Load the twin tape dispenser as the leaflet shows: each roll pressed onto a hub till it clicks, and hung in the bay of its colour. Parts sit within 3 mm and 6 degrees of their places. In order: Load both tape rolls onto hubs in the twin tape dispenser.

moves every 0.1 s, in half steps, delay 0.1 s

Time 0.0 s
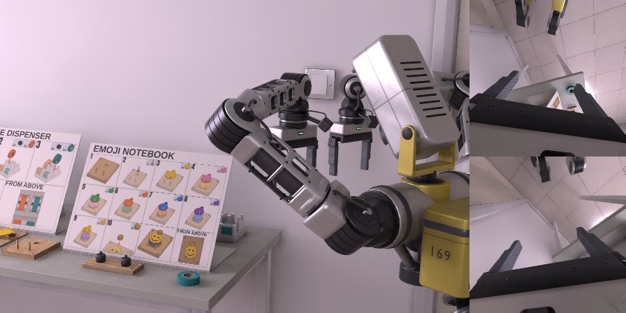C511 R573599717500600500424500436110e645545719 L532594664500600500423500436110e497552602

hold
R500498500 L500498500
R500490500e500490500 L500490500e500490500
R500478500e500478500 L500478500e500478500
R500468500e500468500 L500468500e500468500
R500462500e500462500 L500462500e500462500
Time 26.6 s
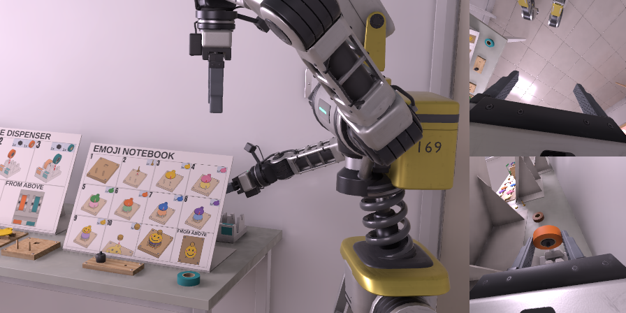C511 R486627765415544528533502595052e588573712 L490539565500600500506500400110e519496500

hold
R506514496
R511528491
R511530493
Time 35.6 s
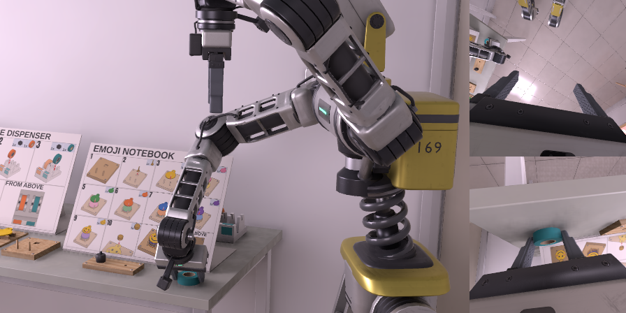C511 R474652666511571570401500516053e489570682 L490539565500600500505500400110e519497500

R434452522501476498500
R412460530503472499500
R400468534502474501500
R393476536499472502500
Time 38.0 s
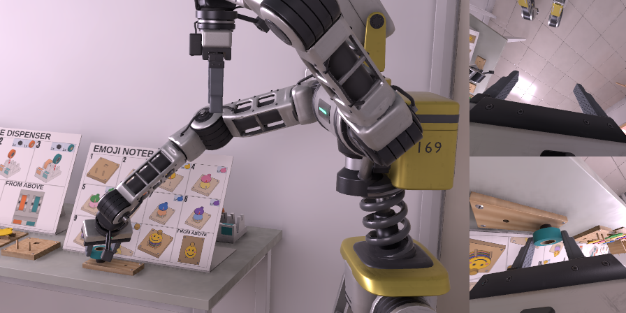C511 R417649691473571565408500462053e486567676 L490539565500600500505500400110e519497500

R502524501
hold
R502518501497498497500
R502518501
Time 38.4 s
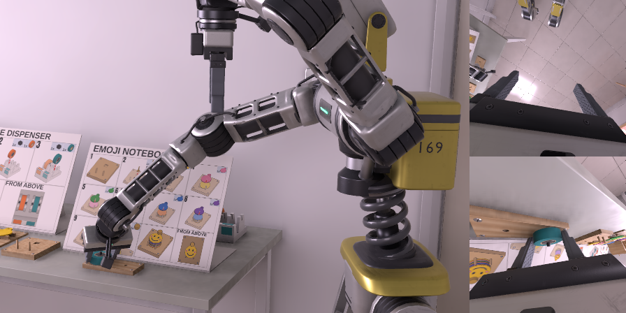C511 R417651691472570566408499462053e486569674 L490539565500600500505500400110e519496500

hold
R502514501
R502494501
R502472501
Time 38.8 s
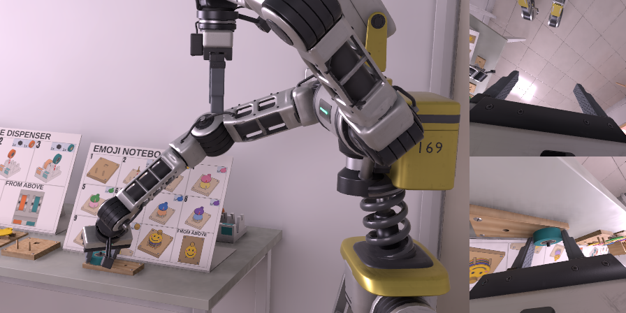C511 R417651691473570565408500461053e486569675 L490539565500600500505500400110e519497500

R499454502496506499500
R502452501492512497500
R505458504487520496500
R506458508483528494500
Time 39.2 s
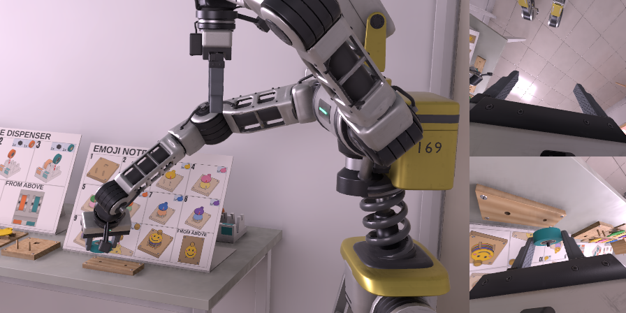C511 R417642691477574563406500467053e485563679 L490539565500600500505500400110e519497500

R509450509481532494500
R513440511480532496500
R518430516478532497500
R521424520478532497500
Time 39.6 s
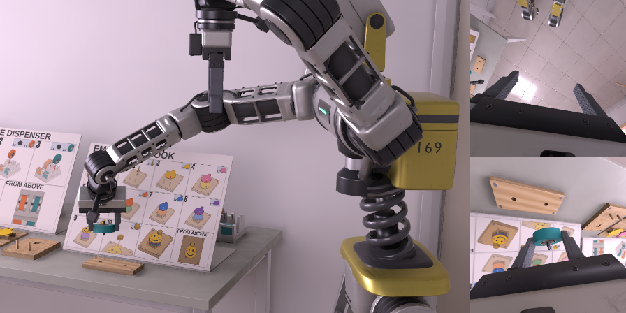C511 R420628694496585553400500493053e486554685 L490539565500600500505500400110e519497500

R523420525479532499500
R525416525479532499500
R526414530478532501500
R529414533480532502500
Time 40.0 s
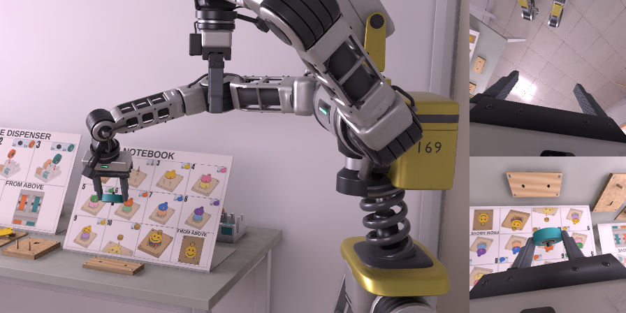C511 R425612698506592540401500514053e489547693 L490539565500600500505500400110e519497500

R532416536480532504500
R532418536479532506500
R533422539479532506500
R535426541481532506500
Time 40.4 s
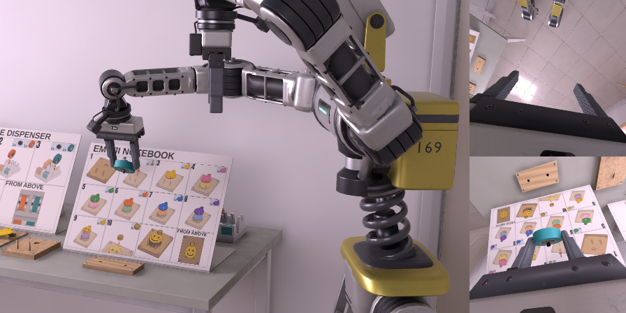C511 R432594706510597523407500537053e497539703 L490539565500600500505500400110e519497500

R538432544480532508500
R539438547482532509500
R539446549482532511500
R539452547484530511500
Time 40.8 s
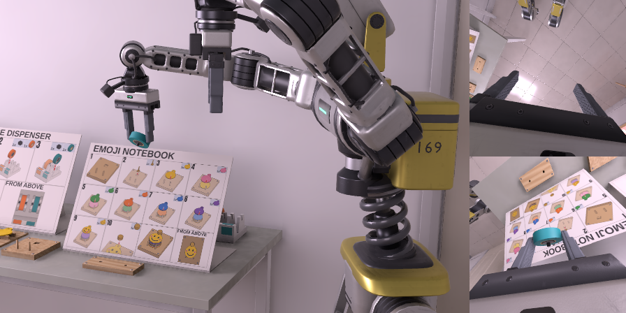C511 R440579716506600507419501559053e507535712 L490539565500600500505500400110e519497500

R542460550484530511500
R542468550485532514500
R542480550486532516500
R542486550486532516500
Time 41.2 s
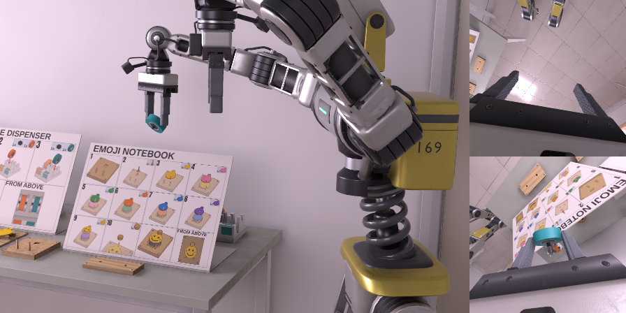C511 R450571727496600494435502576053e519535720 L490539565500600500505500400110e519497500

R544496551486532516500
R547506549488530517500
R547516549490530518500
R547524549490532518500
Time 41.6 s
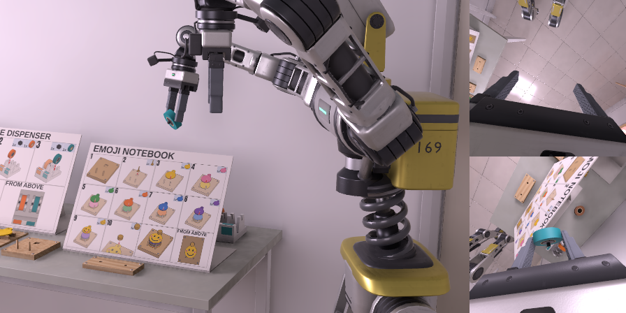C511 R460571738480597488455502589053e535539726 L490539565500600500505500400110e519497500

R548532546491532520500
R549542544491532520500
R549552542494530519500e587534498
R550560540496530520500e587538491
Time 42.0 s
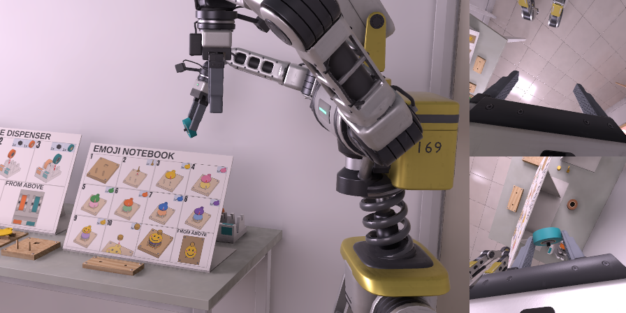C511 R470579748463592488477503597053e553544728 L490539565500600500506500400110e519497500

R551568538497532522500e592534484
R552576532497532522500e587532479
R552584528497530520500e581538472
R551588523499530521500
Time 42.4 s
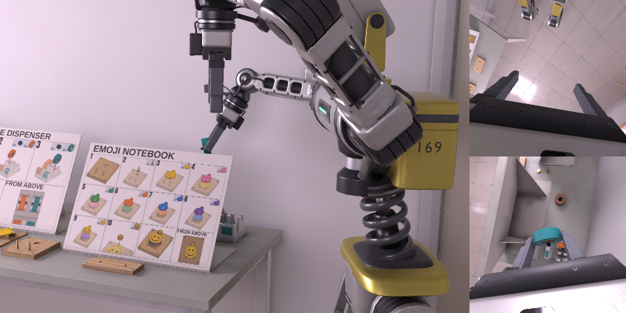C511 R482595755447585497500504600053e573552725 L490539565500600500505500400110e519496501

R551590519502530520500
R550590515502528520500e561536463
R547588511504526518500e551542462
R542582508503522516500e540542463
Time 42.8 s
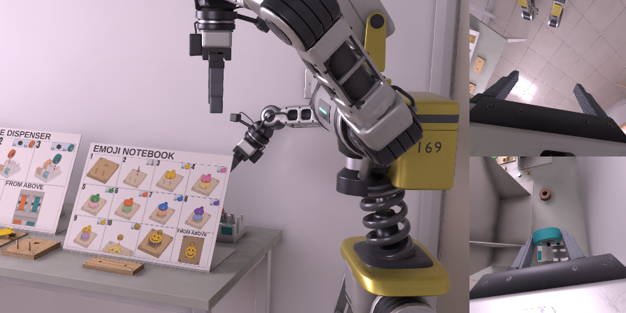C511 R493615759436576511521504598053e587560718 L490539565500600500506500400110e519497500

R531562502503516511500e527532471
R521542501502512507500e517522480
R511520499
hold
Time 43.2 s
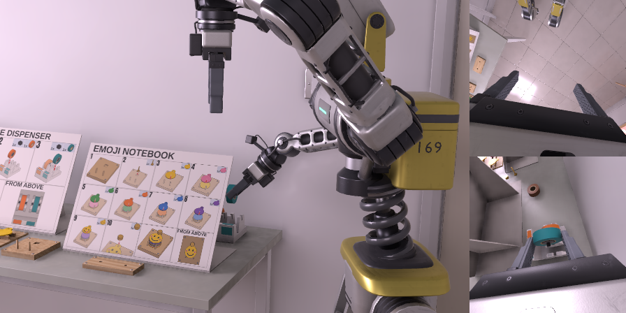C511 R499627759432570520532505595053e594567711 L490539565500600500506500400110e519497500

hold
hold
R509516499
R516532497500502500500e506504494
R513534498e503498499
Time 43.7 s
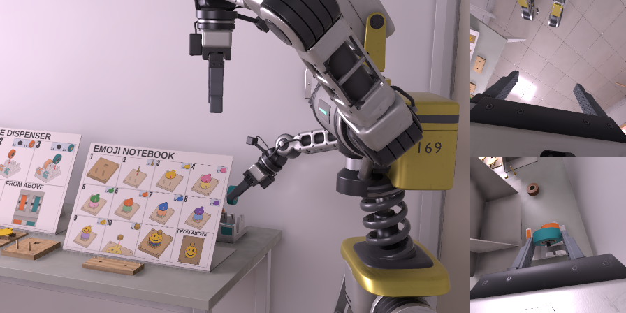C511 R499628759432571520532505595053e594568711 L490539565500600500505500400110e519497501

R507530498e497498503
R503530499e493506502
R502532501
R500534500
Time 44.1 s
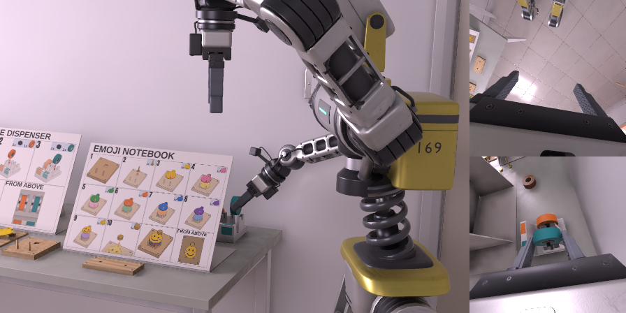C511 R501636759432571520533505594053e594569711 L490539565500600500505500400110e519497501

R500534500
R500530500
R500526500
hold
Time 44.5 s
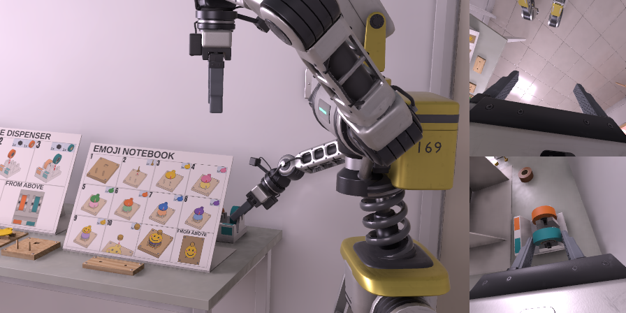C511 R501643759432571520533505594053e592573710 L490539565500600500505500400110e519497500

R500504500
hold
hold
R500502500500500500511
hold
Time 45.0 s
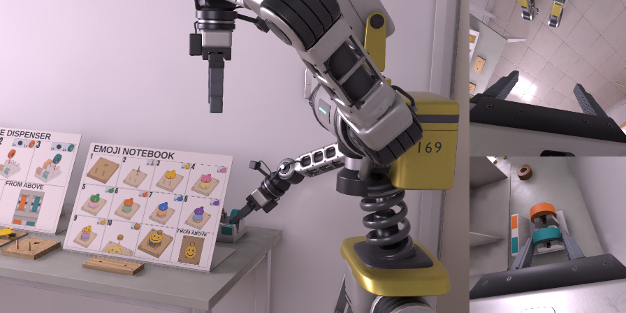C511 R501645759432570520533505594053e591574710 L490539565500600500505500400110e519497500

hold
R500500500
R503488499
R507468498
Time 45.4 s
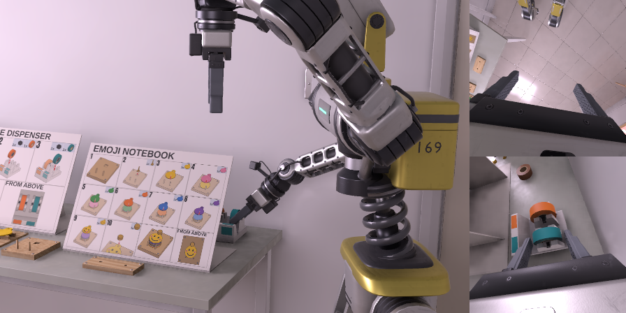C511 R501645759432570520533505594064e592573710 L490539565500600500505500400110e519497500

R509450497e523470499
R512440496e525460500
R514434496500500500516e525450502
R512426496e524436504
